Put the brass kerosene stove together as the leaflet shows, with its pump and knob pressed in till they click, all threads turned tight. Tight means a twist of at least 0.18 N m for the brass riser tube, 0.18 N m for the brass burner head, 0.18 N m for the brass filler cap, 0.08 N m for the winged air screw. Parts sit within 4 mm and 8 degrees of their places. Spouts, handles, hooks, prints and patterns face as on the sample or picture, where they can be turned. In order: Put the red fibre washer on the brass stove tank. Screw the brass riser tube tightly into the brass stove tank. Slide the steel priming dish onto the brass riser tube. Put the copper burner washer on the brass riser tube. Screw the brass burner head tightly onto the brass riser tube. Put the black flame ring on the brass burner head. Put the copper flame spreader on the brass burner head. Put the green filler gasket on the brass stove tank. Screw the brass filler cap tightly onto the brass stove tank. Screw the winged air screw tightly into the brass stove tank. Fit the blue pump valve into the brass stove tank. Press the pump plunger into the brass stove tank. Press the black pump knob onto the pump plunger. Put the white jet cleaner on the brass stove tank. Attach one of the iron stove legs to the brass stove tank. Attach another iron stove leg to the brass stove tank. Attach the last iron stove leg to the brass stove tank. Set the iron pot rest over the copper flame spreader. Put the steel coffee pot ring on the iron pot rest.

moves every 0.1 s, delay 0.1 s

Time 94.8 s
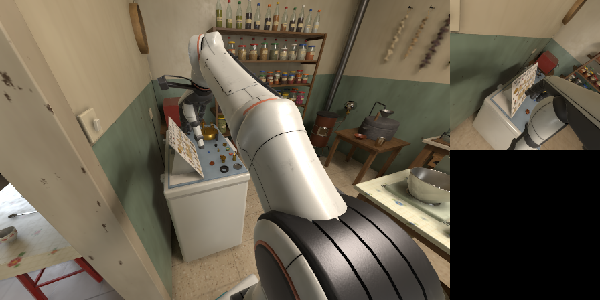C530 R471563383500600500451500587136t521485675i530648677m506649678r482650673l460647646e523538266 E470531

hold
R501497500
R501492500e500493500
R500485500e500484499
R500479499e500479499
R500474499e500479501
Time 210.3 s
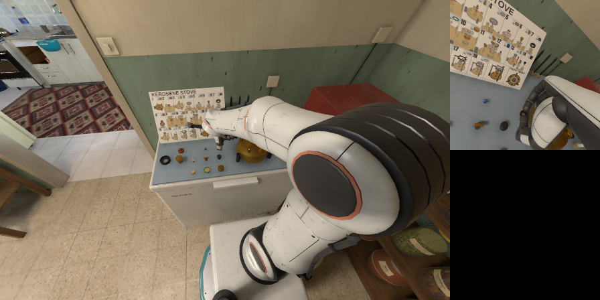C549 R505646385499600500528500596005t524546655i526581657m509564591r486560581l469559574e535531267 E492550

R548477510500498499500
R548477510501497499500
R547479510501497499500
R545483509500498499500
R540488508500498499500
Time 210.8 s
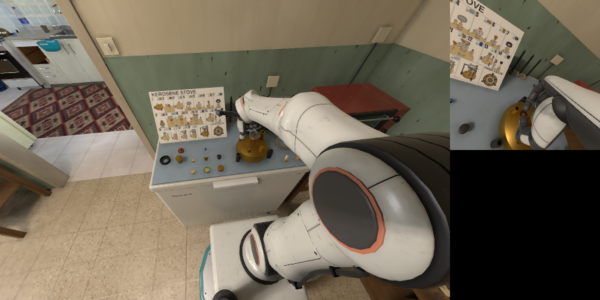C549 R531634391499600501524500597005t524546655i526581657m509564591r486560581l469559574e536531262 E492550

R531497506500498499500
R522504504
R511509502
R504509500
R500506499
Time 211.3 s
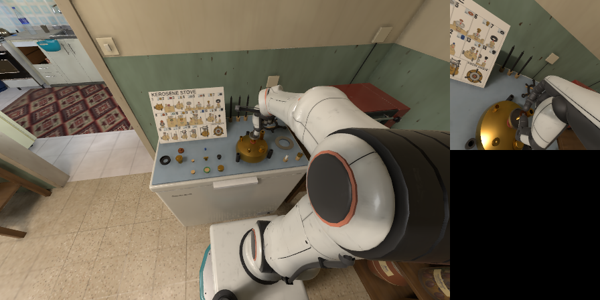C549 R543635394499600500522500598005t524546655i526581657m509564591r486560581l469559574e536531265 E492550

hold
hold
hold
hold
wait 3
R500500499
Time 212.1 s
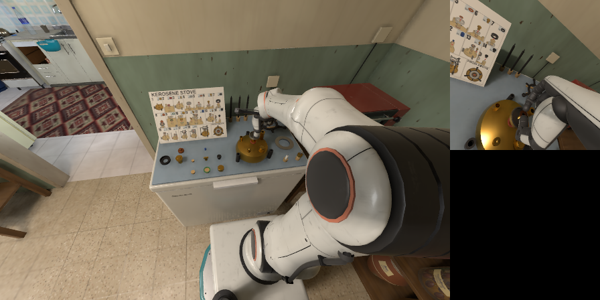C549 R543636393500600500522500598005t524546655i526581657m509564591r486560581l469559574e536531265 E492550

R500501499
R501502499
R501504499t501505498i500497499
R500505499
R500506499
R500506500i500497499
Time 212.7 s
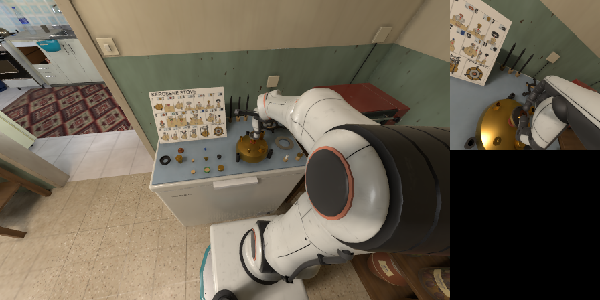C549 R543638393500600500522500598005t524546655i526581657m509564591r486560581l469559574e536531265 E492550

R500499500t501504498i500498499m500499501r500500501l501500501
R500495500m500499502r500500502l501499502
hold
Rm500500502
hold
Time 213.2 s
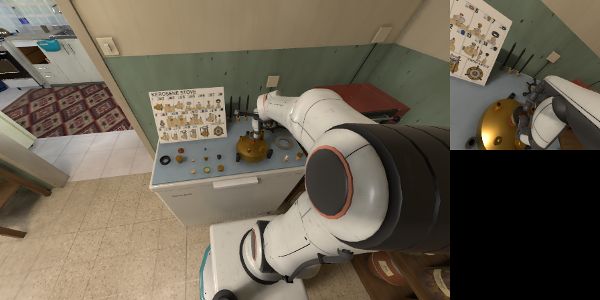C549 R543638393500600500522500598004t524546654i526581657m509563594r486559583l470558576e536531265 E492550

hold
R501499500
R501498500
R501497500t501505498i501497498
R501497500m500500499r499500499
R501499499i501496498r499501499l500501499
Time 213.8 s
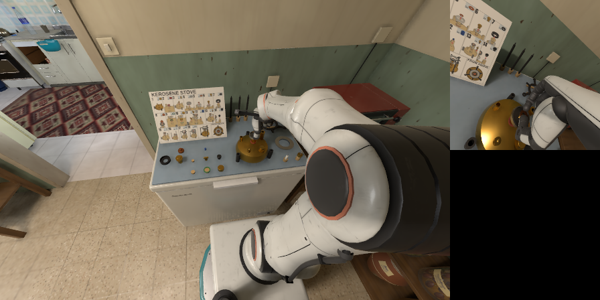C549 R543637393500600500522500598004t525547654i526581657m509563594r486559583l470558576e536531265 E492550

R501502499m500501498r499501498
R500505499
R500506499
R500499499
hold
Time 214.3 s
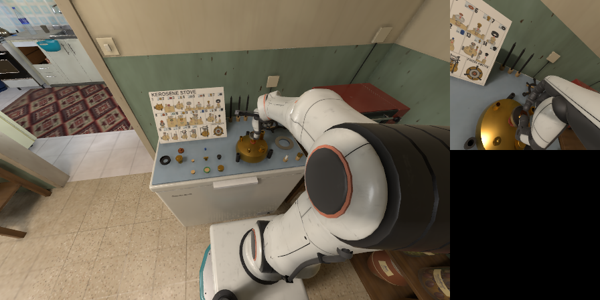C549 R543638393500600500522500598004t525547654i526581657m509564592r485560582l469559575e536531265 E492550

hold
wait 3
Rt500503499i500497499
R502500499t500502499m500499502r500499501l501499501
Rm500499503r500499502l501499502
R502501500m500499503r500499503
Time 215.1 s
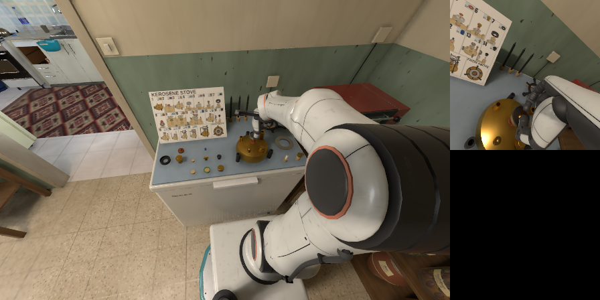C549 R544638393500600500522500598004t525547654i526581657m509563593r485559582l469558575e536531265 E492550

R501501502m500500503l501499502
R499500502
R497500501
R497500499
R498500497
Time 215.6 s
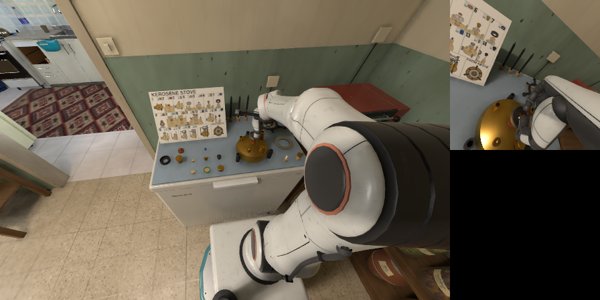C549 R543638394500600500522500598004t524547654i526581657m509562596r486559585l470557577e536531266 E492550

hold
R501500497
R502501497t500503500
R503500498
R503499500
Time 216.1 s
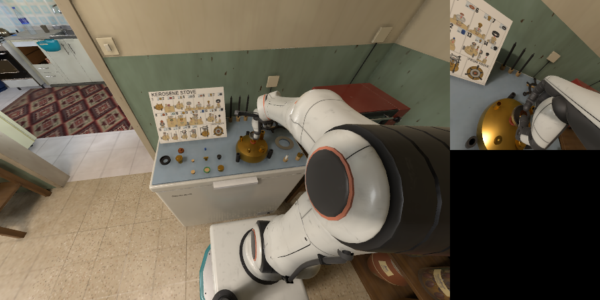C549 R543639393500600500522500598004t525547654i526581657m509563596r486559585l470557577e536531265 E492550

R503500501i501496498m500500499
R501501501r500500499l500501499
R499501501t500504498m500500498r500501498
Rm500500497l500501498
Rr500501498
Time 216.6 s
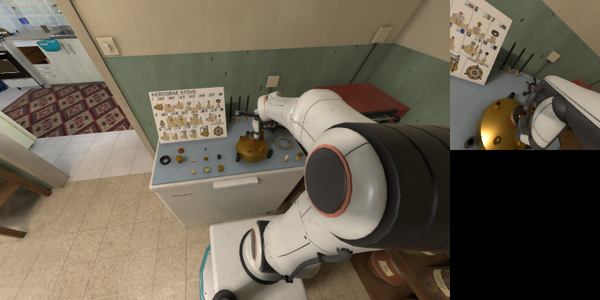C549 R543639393500600500522500598004t524546655i526581657m509563595r486559584l469558576e536531266 E492550

Rm500501498r500501498l501501498
hold
Rt500503499
Rt500501500i500499500m500499500r500500501l500499501
Rt500499500i500501500
Rt500498500i500502500
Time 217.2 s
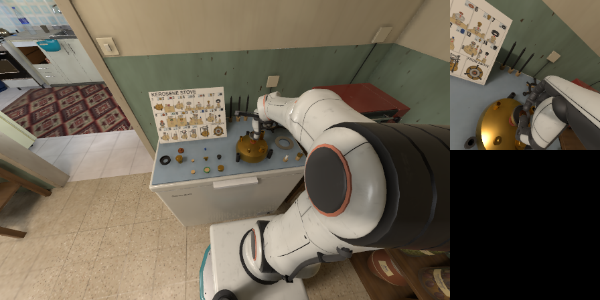C549 R543639393500600500522500598004t524546655i526581657m509563592r486560582l469558575e536531266 E492550

Rt500498500i500503500
Rt500497500i499504500m500500501r500499500
R500499499t500494500i499509500m500499506r500499503l500500502
Rt499491500i498511499m500500509r500501505l500500504
Rt500495500m499500509r500500505l500500505
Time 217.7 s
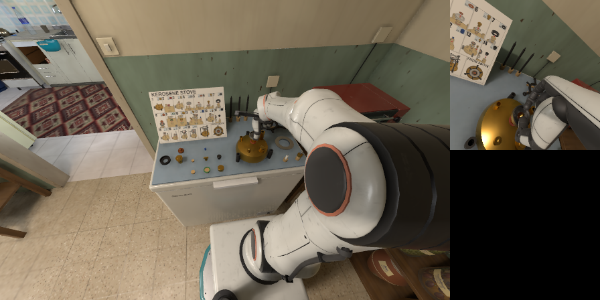C549 R543639393500600500522500598013t524541655i525588657m509562596r486559585l469558576e536531266 E492550

Rm499500507r500500505
Rt500501500l500500502
Rr500500503l501500502
Rm500500501r500499502
Rl501499502
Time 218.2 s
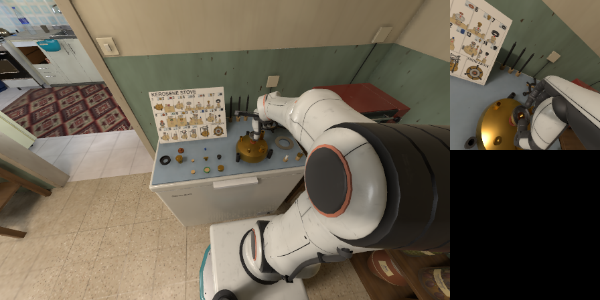C549 R543639393500600500522500598019t524538655i524595656m509561604r486559592l469558582e536531266 E492550

R500498500r500499502
R500490499m500501501r500499502
R497482498500499500500l501499501
R486479496500495500500
R474480495500489500500l501499501
R466483493500485500500
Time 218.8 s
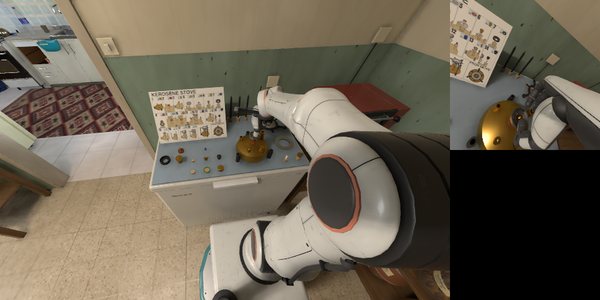C549 R539632392500600501516499599019t524538655i524595656m509562605r486557594l470556584e535531261 E492550

R462486493500484500500
R462488493500483501500
R465490493499484501500
R471491494499487501500
R477493495500490501500
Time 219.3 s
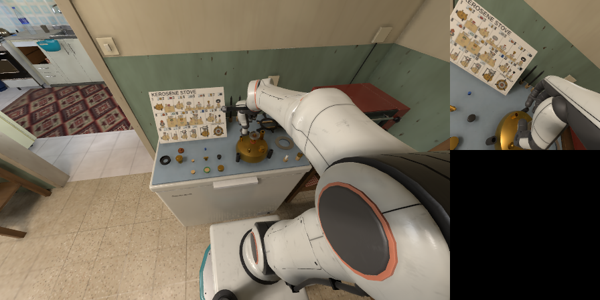C549 R520625389501600500487500599019t524538655i524595656m509562605r486557594l470555584e536531258 E492550

R485495496500493502500
R491497497500496502500
R496499499500498501500
hold
hold
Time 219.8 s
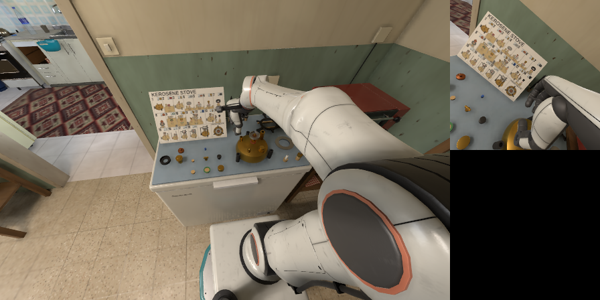C549 R513623388500600501478499598019t524538655i524595656m509562605r486557594l470555584e537531257 E492550

hold
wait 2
Rt500497505i500506508m500500506
Rt500483517i501522519m499507532
Rt501466522i504540521m497539562
Rt499458516i507542512m499572563
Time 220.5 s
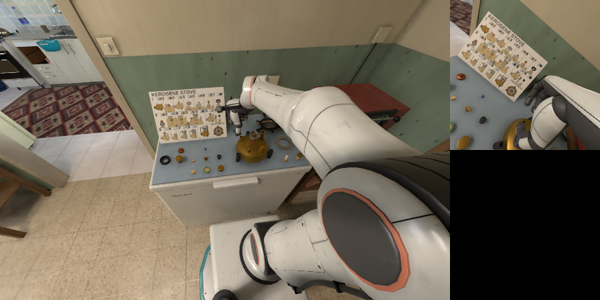C549 R514623388500600501478499598051t524522671i525618676m507569639r486557594l470555584e537531257 E492550

Rt498463504i508529502m500570539
Rt497479498i506512498m504550511
Ri504504499m502524501
Rt499497499m501512499
hold
